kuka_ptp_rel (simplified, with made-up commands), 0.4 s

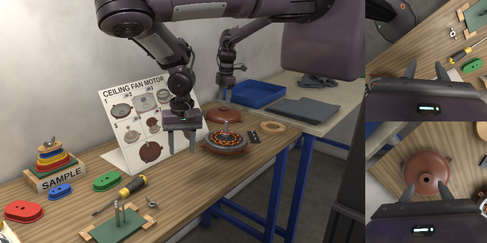R joints 83 28 -125 52 -54 17 57, 588 -306 93, 1 0 -100, -90 43 -1, 61. L joints 86 61 -119 122 -62 -19 111, 333 241 139, 0 -1 -100, 59 81 0, 49. Torso joints 924. Base. Camera -215 796 577, 64 -65 -41, -71 -70 1

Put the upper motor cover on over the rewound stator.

R: PTP_REL {A1 0.17, A2 0.23, A3 0.08, A4 0.52, A5 -0.06, A6 -0.29, A7 0.15}
L: PTP_REL {A1 -0.65, A2 0.16, A3 -0.31, A4 -0.42, A5 0.87, A6 -0.50, A7 -0.78}
